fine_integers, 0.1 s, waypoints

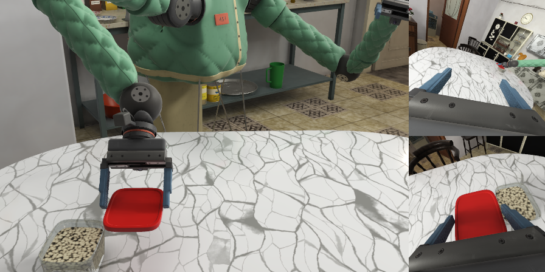R 623 -927 116, 48 -58 -66, -77 -63 0, 106. L 774 -3 342, 32 -93 -17, -92 -35 19, 110. Camera 1174 -1389 570, -58 70 -41, 77 63 -1
62288,-92682,11611,23304,-11094,10585,10599,77388,-270,34220,16538,-9549,12135,11000

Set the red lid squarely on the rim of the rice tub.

59597,-97049,11291,23251,-11120,10516,10399,77395,-223,34198,16528,-9544,12149,11000
